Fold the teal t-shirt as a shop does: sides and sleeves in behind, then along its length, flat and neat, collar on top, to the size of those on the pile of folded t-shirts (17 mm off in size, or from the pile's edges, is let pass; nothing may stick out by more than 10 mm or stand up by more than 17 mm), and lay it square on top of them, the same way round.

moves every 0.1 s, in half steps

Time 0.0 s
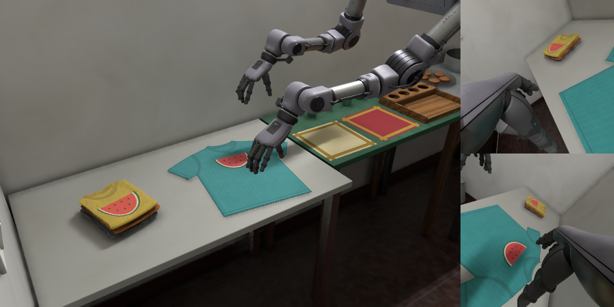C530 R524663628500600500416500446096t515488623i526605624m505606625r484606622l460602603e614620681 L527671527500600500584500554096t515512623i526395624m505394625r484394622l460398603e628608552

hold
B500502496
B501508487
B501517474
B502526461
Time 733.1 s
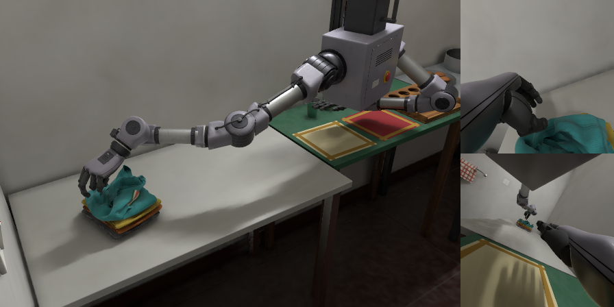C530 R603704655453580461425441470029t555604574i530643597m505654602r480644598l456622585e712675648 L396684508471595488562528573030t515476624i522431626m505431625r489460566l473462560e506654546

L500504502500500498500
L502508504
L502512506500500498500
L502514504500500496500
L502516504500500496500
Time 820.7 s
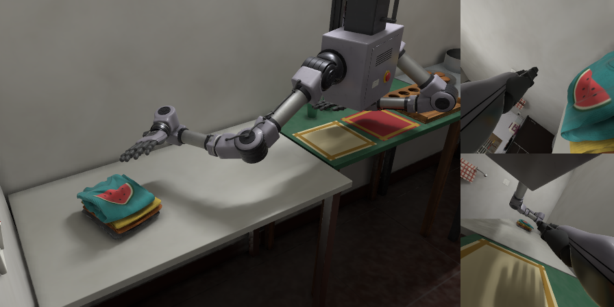C530 R603704655453580461425441470029t555604574i530643597m505654602r480644598l456622585e712675648 L434679526507572430541562567030t556396574i530357597m505346602r480355598l456378585e516667544

hold
hold
hold
Lt510507505i499505506m500503503r500501501
Lt522532521i499512513m500513512r503525518l502507507
Lt514562539i497527522m500527519r507570520l509540519
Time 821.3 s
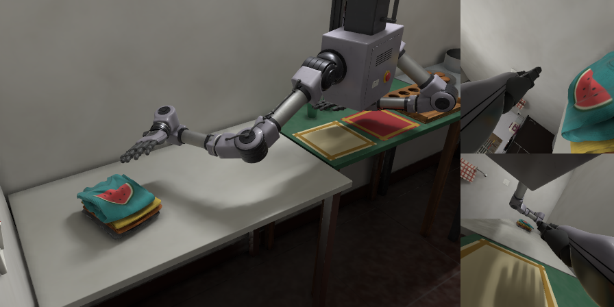C530 R603704655453580461425441470029t555604574i530643597m505654602r480644598l456622585e712675648 L434679525507572431541562567034t567405580i530361603m505351606r481361603l456380587e516667543

Lt480585545i497527520m500539519r508597486l516575501
Lt442586530m500530512r506575452l515572468
Lt449553513i499513506m500520504r502534451l508542460
Lt470530499
Lt487511497r500500492
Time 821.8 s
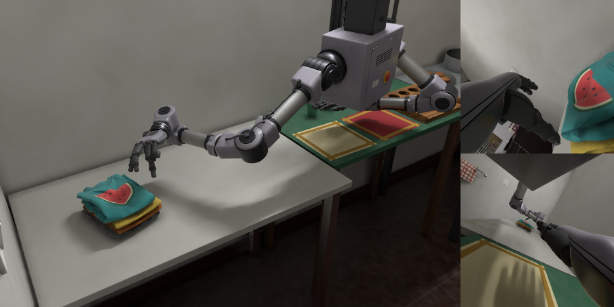C530 R603704655453580461425441470029t555604574i530643597m505654602r480644598l456622585e712675648 L434679525507572431541561567096t522506625i526392623m505393625r489460569l473463565e516667543

Li500502501l500500495
hold
Lt498494501i499508501m500504500
Lt499490501i499511501m500507500
Lt499487501i499511500m500510500
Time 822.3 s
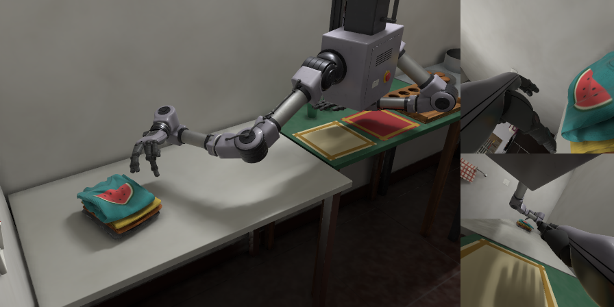C530 R603704655453580461425441470029t555604574i530643597m505654602r480644598l456622585e712675648 L434679525507572431541561567093t515507624i525402625m505397625r489460566l473463560e516667543

Lt500489500i499509500m500511500
Lt500493500i499510500m500511500
Li499510500m500511500
Lt500499498i499511500m500511500
Lt500496500i499511500m500511500
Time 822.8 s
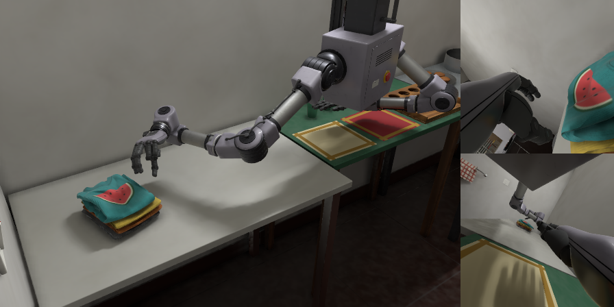C530 R603704655453580461425441470029t555604574i530643597m505654602r480644598l456622585e712675648 L434679525507572431541561567064t515496624i524417625m505415625r489460566l473463560e516667543

Lt500492500i499511500m500511500
Lt500490500i499510500m500511500
Lt500489500i500505500m500505500
Lt500489500i500503500m500505500
Lt500497500m500501500
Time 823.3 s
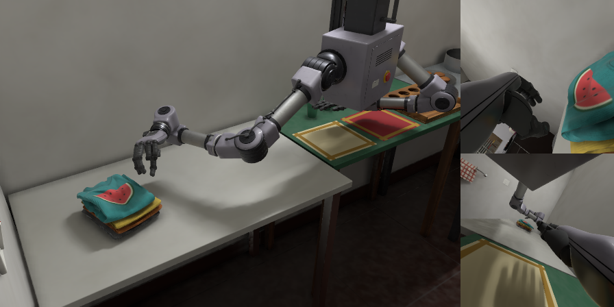C530 R603704655453580461425441470029t555604574i530643597m505654602r480644598l456622585e712675648 L434679525507572431541561567038t515482624i523430625m505428625r489460566l473463560e516667543

Lt500492499i499506499m500506499r500500499l500500499
Lt500499500i500501500m500501500r500500501
Lt500497500m500501500r500500501
Lt500493499i500502500m500503500r500501500
Lt502480495i499509498m500510497r500500497l500499498
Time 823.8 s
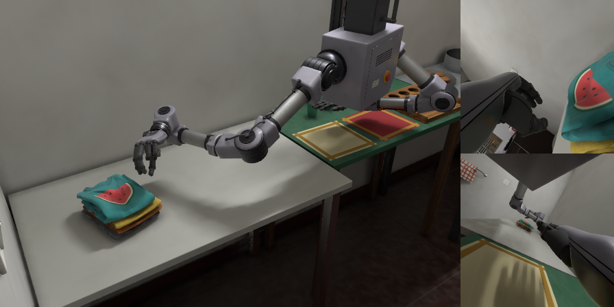C530 R603704655453580461425441470029t555604574i530643597m505654602r480644598l456622585e712675648 L434679525507572431541561567025t515474624i522434625m505433625r489460566l473463559e516667543

Lt500499500i500499500m500499500r500500499l500500501
L500502500m500496501r500500501l500500501
hold
L500502500r500500501
L500502500
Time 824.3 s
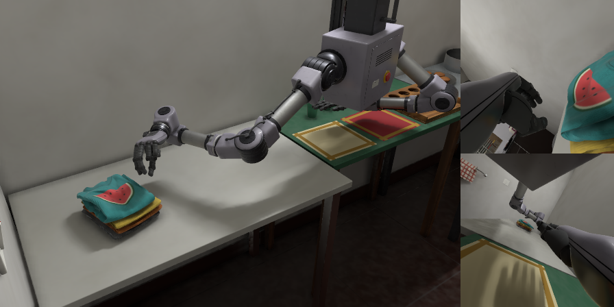C530 R603704655453580461425441470029t555604574i530643597m505654602r480644598l456622585e712675648 L434679525507572431541561567028t515475624i522432625m505431625r489460566l473463560e516667544

L500504500
L500506500
L500506500
L500506500
L500508500
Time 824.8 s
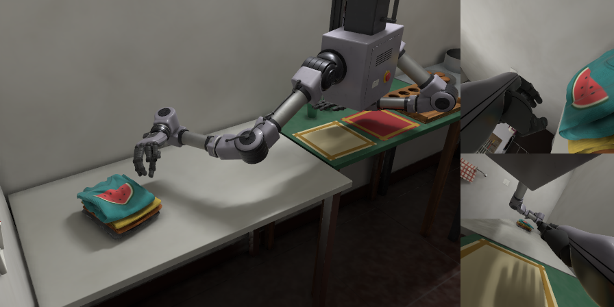C530 R603704655453580461425441470029t555604574i530643597m505654602r480644598l456622585e712675648 L434680525507572431541561567028t515475624i522432625m505431625r489460566l473463560e516668544

L500510500
L500512500
L500514500
L500516498
L500518498
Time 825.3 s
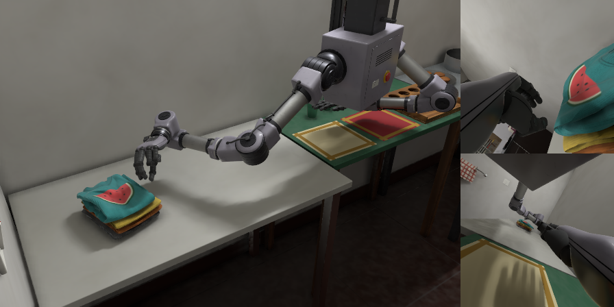C530 R603704655453580461425441470029t555604574i530643597m505654602r480644598l456622585e712675648 L434684525507572431541561568028t515475624i522432625m505431625r489460566l473463560e517670545

L500520500
L498520500
L498520500
L500518500
L500518498
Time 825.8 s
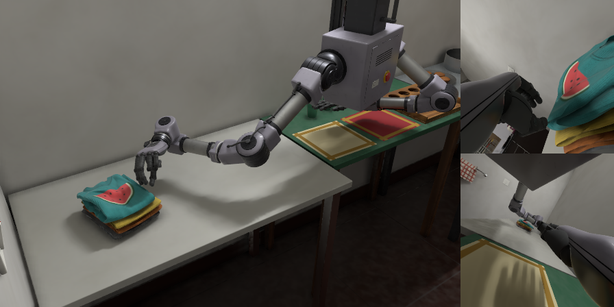C530 R603704655453580461425441470029t555604574i530643597m505654602r480644598l456622585e712675648 L433689525507572431541561567028t515475624i522432625m505431625r489460566l473463560e517673547

L500512498
L500506500
hold
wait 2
L500504500
L498508500
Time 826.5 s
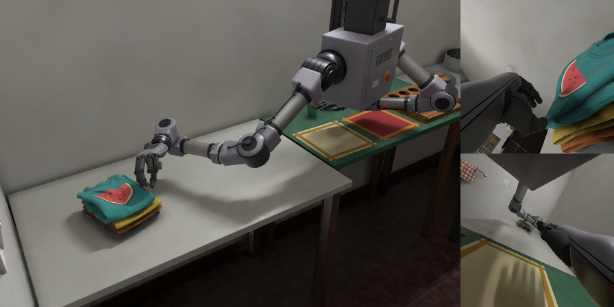C530 R603704655453580461425441470029t555604574i530643597m505654602r480644598l456622585e712675648 L433690525507572431541562567028t515475624i522432625m505431625r489460566l473463560e518674548

L498512500
L500514500
L500514500
L498514498
L498510498
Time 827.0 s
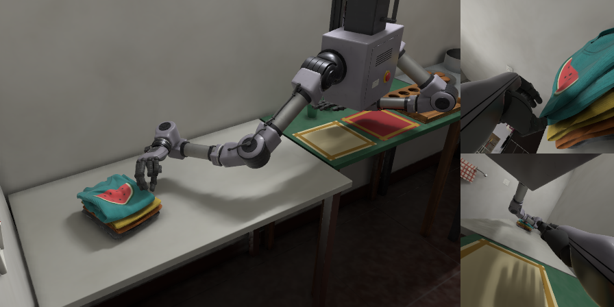C530 R603704655453580461425441470029t555604574i530643597m505654602r480644598l456622585e712675648 L433694525507572431541561567028t515475624i522432625m505431625r489460566l473463560e518676550

L498508498
L496504496
L494504494
L492502495
L491502493
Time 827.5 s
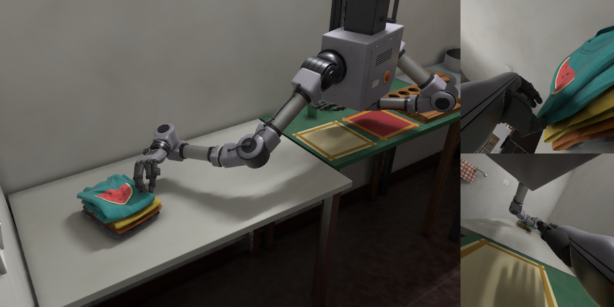C530 R603704655453580461425441470029t555604574i530643597m505654602r480644598l456622585e712675648 L432695524507572431541561568028t515475624i522432625m505431625r489460566l473463560e517677551

L489502491
L489502489
L489500489
L491500491
hold
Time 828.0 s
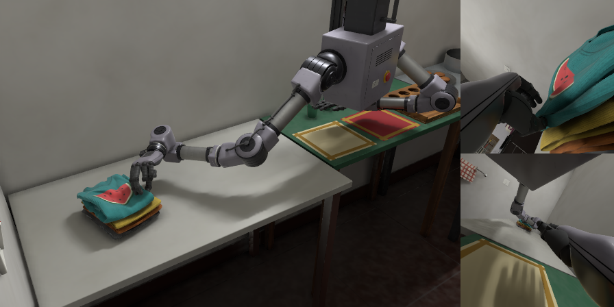C530 R603704655453580461425441470029t555604574i530643597m505654602r480644598l456622585e712675648 L429695521507572431541561568028t515475624i522432625m505431625r489460566l473463560e516677553

hold
hold
Lt500497500i500503500m500503500
Lt500495500i500504500m500505500
L500500502i500504500m500505500
L502502502t500496500i500504500m500505500
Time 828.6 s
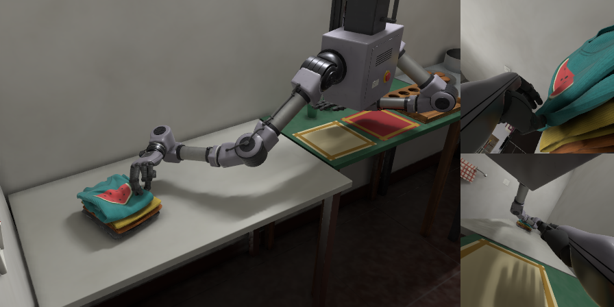C530 R603704655453580461425441470029t555604574i530643597m505654602r480644598l456622585e712675648 L429696521507572431541561567021t515471624i522435625m505435625r489460566l473463560e516677553

L502502502t500497500i500504500m500505500
L502502502t500497500i500504500m500505500
Lt500497500i500504500m500505500
L500502502t500497500i500504500m500505500
L502502502t500496500i500505500m500505500
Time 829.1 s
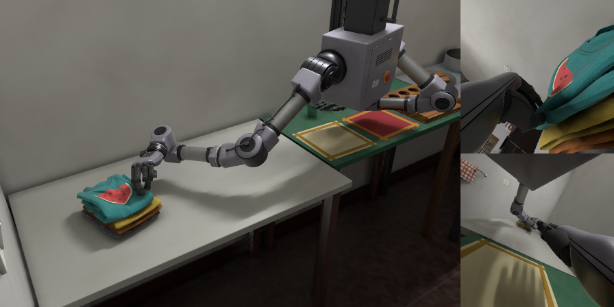C530 R603704655453580461425441470029t555604574i530643597m505654602r480644598l456622585e712675648 L430696522507572431541561567010t515467624i521441625m505443625r489460566l473463560e516677553

Lt500496500i500505500m500505500
L502500502t500496500i500505500m500505500
L500500502t500496500i500505500m500506500
Lt500495500i499506500m500506500
Lt500494500i499507499m500506499
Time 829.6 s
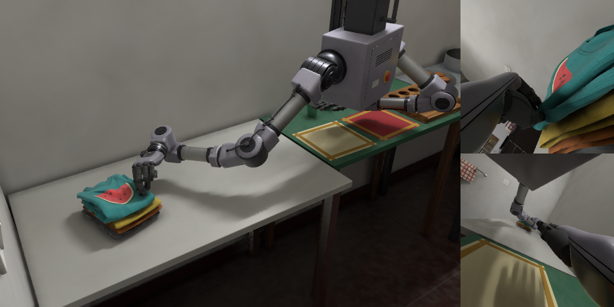C530 R603704655453580461425441470029t555604574i530643597m505654602r480644598l456622585e712675648 L430696522507572431541562567002t515465625i521446626m505449627r489460566l473463560e516677553

Lt501491497m500506497
Lt503473490i499515494m500515492r500500498l500500498
Lt505460480i498522490m500521487r500500497
Lt506456476i498525488m500522485r500500497l500500497
Li498525488m500522485r500500497
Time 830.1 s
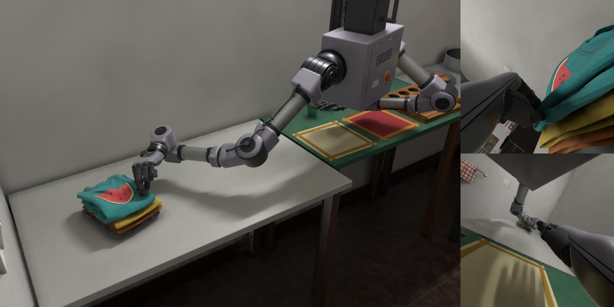C530 R603704655453580461425441470029t555604574i530643597m505654602r480644598l456622585e712675648 L430696522507572431541562567000t515463625i521448626m505451626r489460563l473462557e516677553

Lr500500497l500500498
Lr500500497l500500498
Lr500500497l500500498
Lr500499497l500500498
L502500500t506456476r500499497l500499498
L504500500l500499498
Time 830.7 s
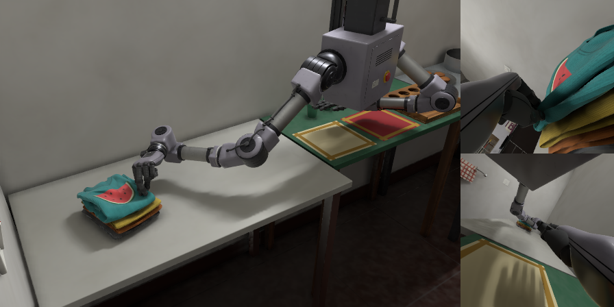C530 R603704655453580461425441470029t555604574i530643597m505654602r480644598l456622585e712675648 L430696522507572431541562567000t515463625i521448626m505451627r488459557l473462553e517677553

L508500499r500499498l500499498
L508500499
L508498499r500498499l500499499
L508498499
L510500497l500499499
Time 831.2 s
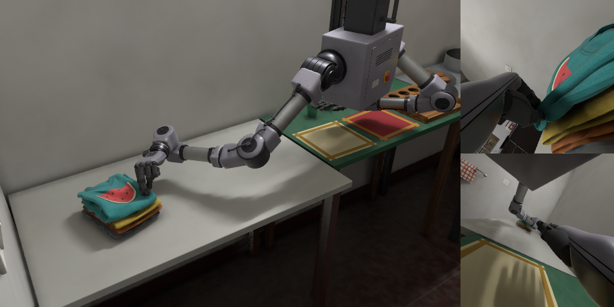C530 R603704655453580461425441470029t555604574i530643597m505654602r480644598l456622585e712675648 L432696522507572430541562567000t515463625i521448626m505451627r488457556l472461551e518676550

L510500497
L510498499
L508498499
L508498499
L508500497
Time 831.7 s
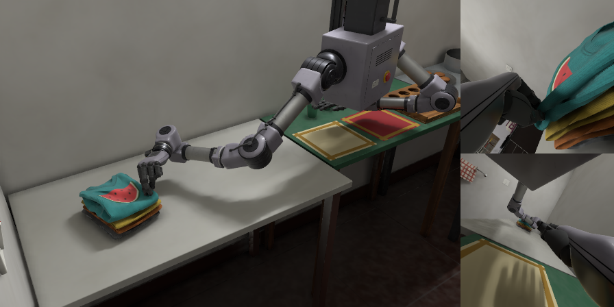C530 R603704655453580461425441470029t555604574i530643597m505654602r480644598l456622585e712675648 L434696522507572430541562567000t514463625i521448626m505451627r488457556l472460551e519675547

L506500500
L506500500
hold
hold
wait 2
L502500498
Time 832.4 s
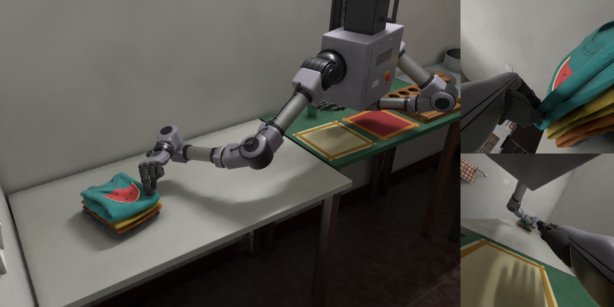C530 R603704655453580461425441470029t555604574i530643597m505654602r480644598l456622585e712675648 L435696522507572431541562567000t514463625i521448626m505451627r488457556l472460551e520674545

hold
L504498496
L504500496
L506500496
L506500496
